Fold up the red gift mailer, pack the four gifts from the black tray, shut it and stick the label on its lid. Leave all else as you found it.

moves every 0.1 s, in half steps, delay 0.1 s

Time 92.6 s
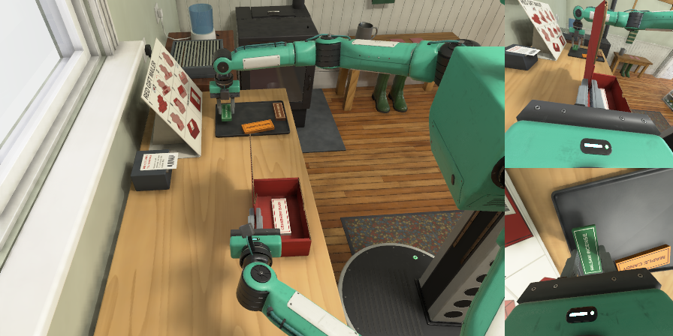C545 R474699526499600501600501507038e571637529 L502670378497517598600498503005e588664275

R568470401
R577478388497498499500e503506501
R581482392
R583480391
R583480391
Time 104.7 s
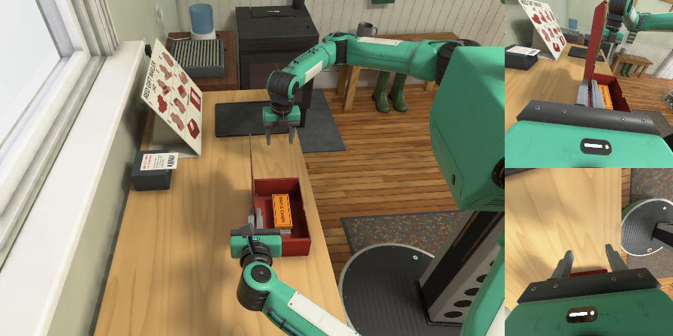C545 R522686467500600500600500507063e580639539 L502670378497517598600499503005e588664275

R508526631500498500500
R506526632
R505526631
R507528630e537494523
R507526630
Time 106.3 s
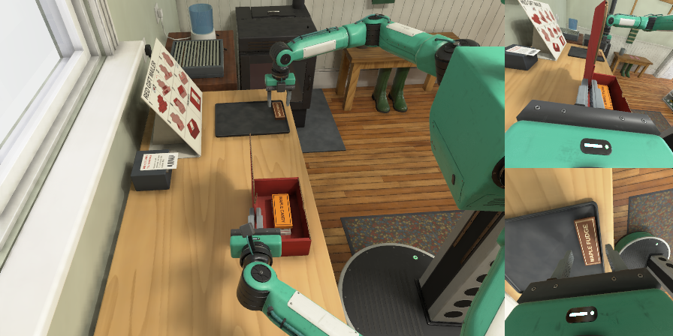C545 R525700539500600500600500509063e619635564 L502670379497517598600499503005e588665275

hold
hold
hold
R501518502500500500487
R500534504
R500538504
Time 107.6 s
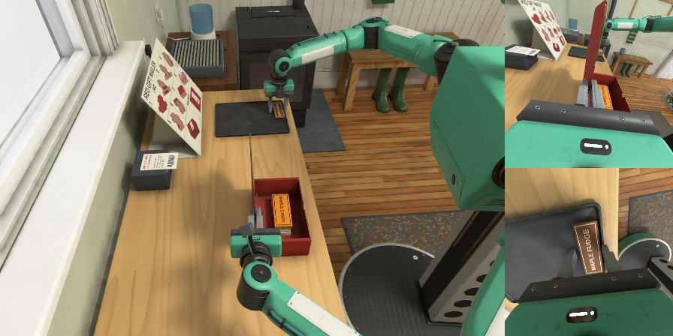C545 R524707540500600500600500510050e618637563 L502670379497517598600499503005e588665276

R502504499500500500460
R502504499500500500490
R502504499500500500490
R502504499500500500490
R501484497e466500486
R502452495
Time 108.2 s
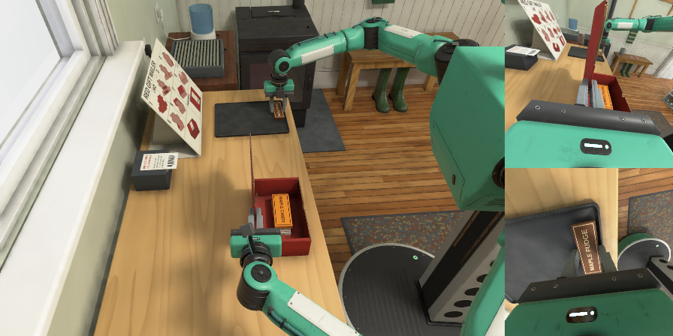C545 R524707540501600500600499510039e617637563 L502670379497517598600499503005e587665276

R500434470
R500444430
R495460396500502500500
R495472374
R496478367
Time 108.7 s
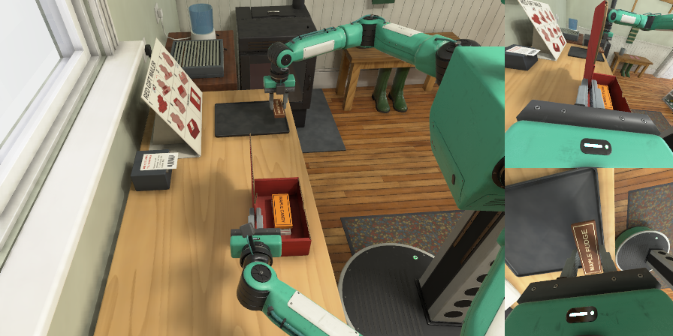C545 R523693522500600500600500509039e613634562 L502670379497517598600499503005e588665276

R496478367e403516445
R495476365500502500500e403512440
R496476367
R496480367
R496480367
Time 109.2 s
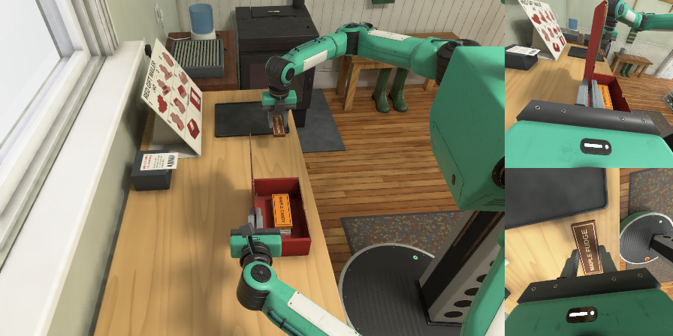C545 R521687485500600501600499508039e594637551 L502670379497517598600499503005e587664276

R498482370
R500486371498502501500e415508407
R502492375e423506405
R505496380e430510401
R507500384500500500500
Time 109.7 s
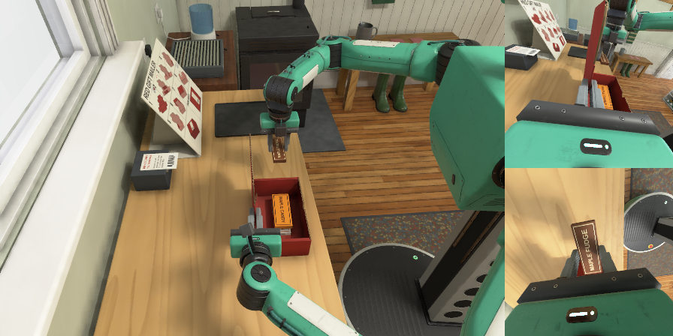C545 R520683449500600500600500507039e572639530 L502670379497517598600499503005e588664276

R506500382
R506500382
R506500382
R507508393
R506520409498502501500e476510411
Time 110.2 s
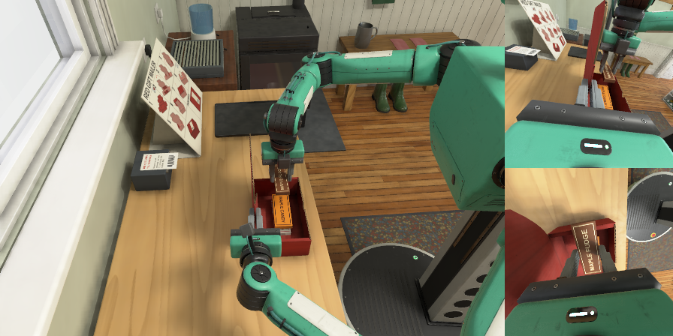C545 R521683416501600501600499507039e558641504 L502670379497517598600499503005e588664276

R505540441
R504562473
R503564496
R504544503
R504524503
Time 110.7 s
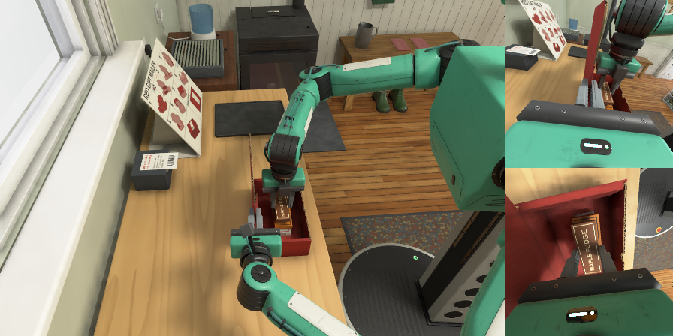C545 R521696405501600500600499506039e556646491 L502670379497517598600499503005e588664275

hold
hold
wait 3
R504500503
hold
R504500503
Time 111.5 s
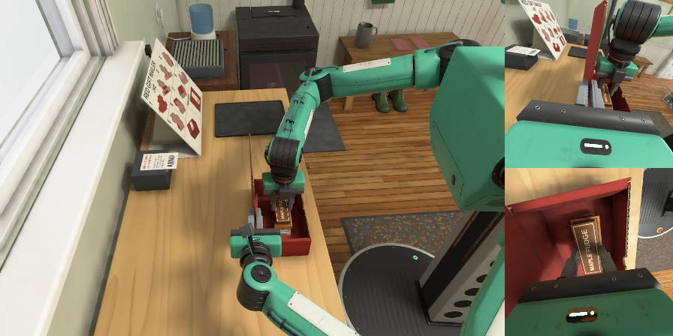C545 R521698405501600500600500506039e557648492 L502670378497517598600499503005e588664275

hold
hold
R503494501500500500523
R503484501
R501454502
R501428506498498501500
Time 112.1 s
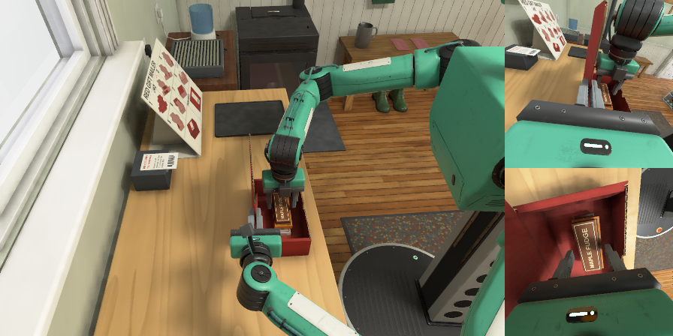C545 R521695405501600500600499506062e557647492 L502670378497517598600499503005e588664275

R500430522488498499500
R500448538478498498500
R497468556471500497500
R496482565467500497500e536522583
R495488568464500496500
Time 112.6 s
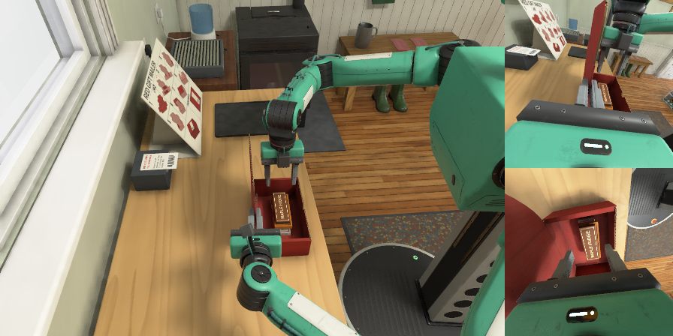C545 R520680415502598482600500507062e559644504 L502670378497517598600499503005e588664275

R495488568462500497500
R494486566462500497500
R493486565464500496500
R489486557464500496500
R486486550462500497500
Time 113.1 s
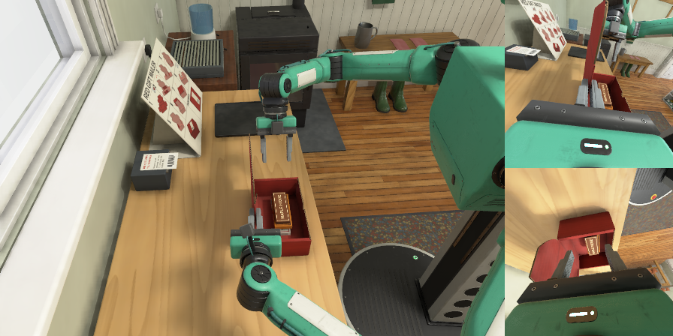C545 R517676433504586449600500507062e575651529 L502670378497517598600499503005e588664275

R480488544462502497500
R476488540464502496500
R475488534464500496500
R473488530462500497500
R473488530462500497500
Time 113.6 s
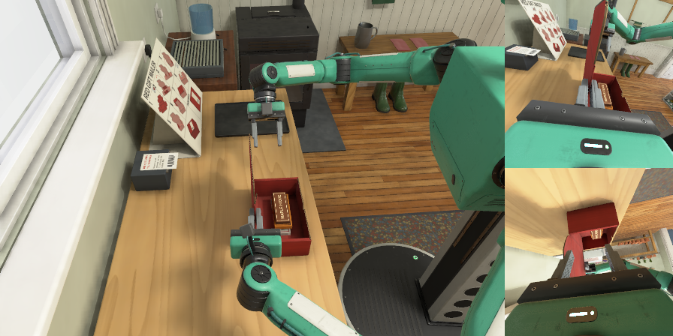C545 R512672444506566425600500507062e586659537 L502670378497517598600499503005e588664275

R471486526464500496500
R463490506476500497500e462514452
R456496480487500498500e443500439
R475498452494500501500
R505500436
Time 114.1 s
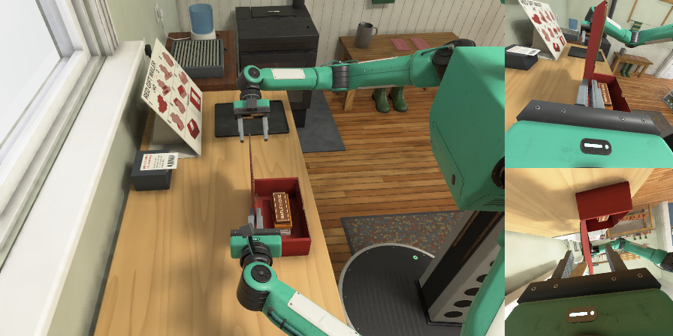C545 R500669446508542410600499508062e585664532 L502670378497517598600499503005e588664275

R539500450
R560500473500502500500
R568500478501506502500
R567500467500510504500e519512510
R550504449499516507500
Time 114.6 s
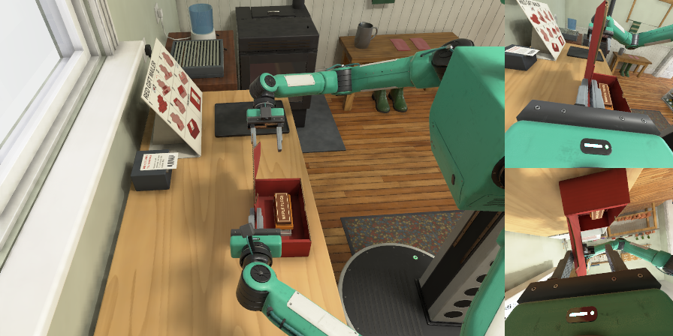C545 R512669434504543410600500504062e589668533 L503670379499517598600499502005e588664276

R533506433498520510500
R508504428498518510500
R484504431499516507500
R469504444501512506500
R465504459501508506500
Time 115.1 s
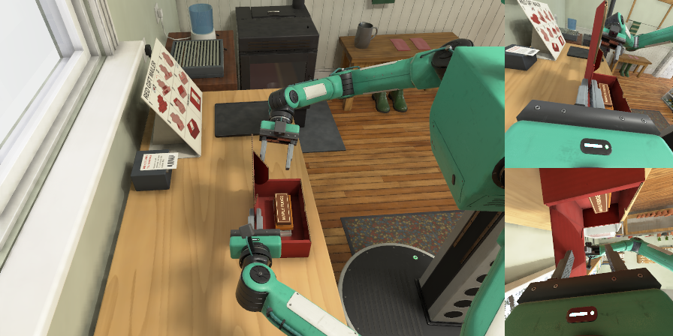C545 R515670419486542410599508488062e590671532 L502670378498517598600499502005e587664276

R477502478500506504500
R492500493
R500500500500500500500
hold
R503498501502500499500
R513482500515494499500
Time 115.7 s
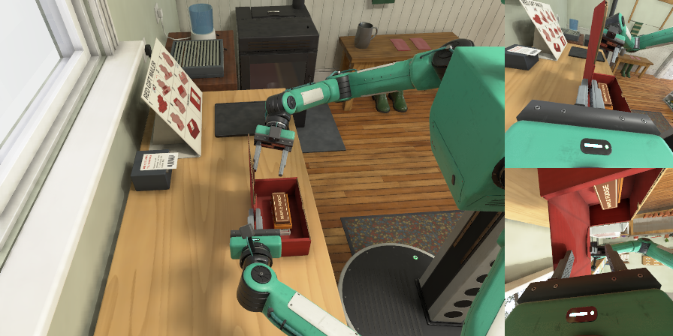C545 R510670414481541411598510484062e586672527 L502670378496517598600499504005e588664275

R524464499528490497500
R528454497534488496500e440430480
R528452497535488498500e438426472
R520450494537490497500e437426461
R513452491536492495500e436426450
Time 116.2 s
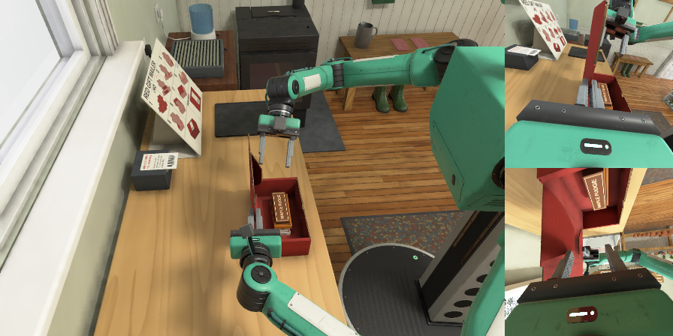C545 R515661413489562422599510494062e576657527 L502670378497517598600499504005e588664275

R507450487536494495500
R504448487537494497500
R502448486537494497500
R502450486537496497500
R502448486537496497500
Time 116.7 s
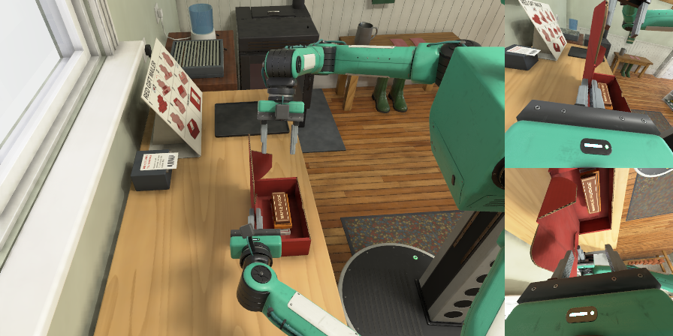C545 R517647409497585447600506503062e562634514 L502670378497517598600499503005e588665275

R499448485537496497500
R488454481535498498500
R475462477530498498500
R449478472525498500500
R428492466522498502500
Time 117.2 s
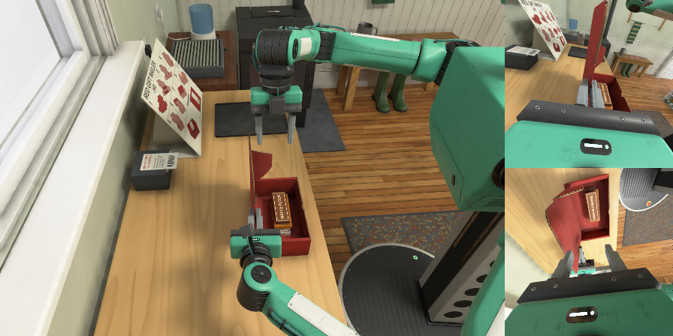C545 R514635404501597476600501507062e553613493 L502670378497517598600499503005e588664275

R414500461519500501500
R413506462517500502500
R426516466515500503500
R444530475513500504500
R477552490
